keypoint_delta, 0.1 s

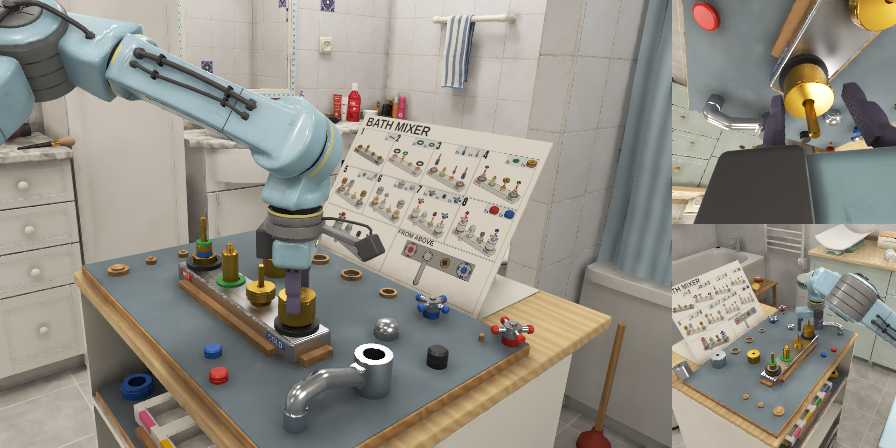R -39 285 577, 0 100 0, 11 0 99, 57. Base. Camera 1179, 1 30 95, 100 -4 0

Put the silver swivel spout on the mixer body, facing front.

R501485499501500499497500500
